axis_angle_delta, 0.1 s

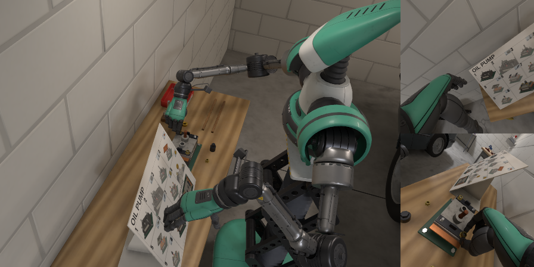R 473 -145 84, 0 0 -100, 12 99 0, 5, tips 16 32 124, 16 59 124, 6 44 72, -10 40 64, -22 39 57. L 374 466 342, 0 0 -100, -100 0 0, 96, tips 15 12 123, 21 -106 124, 4 -106 125, -13 -107 122, -28 -104 102. Base. Camera 390 1023 1132, 0 -74 -67, -99 -9 11

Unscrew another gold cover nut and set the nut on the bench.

right position: -0.1 -0.2 0.1; rotation: 0.00 0.00 -1.00 27.5; gripper: 0.5; thumb: 0.0 0.0 0.0; index: 0.0 0.0 0.0; middle: 0.0 0.0 0.0; ring: 0.0 0.0 0.0; little: 0.0 0.0 -0.1
left position: -0.1 0.0 0.0; rotation: 0.62 -0.78 -0.04 0.1
base: 0.0 0.0 0.0
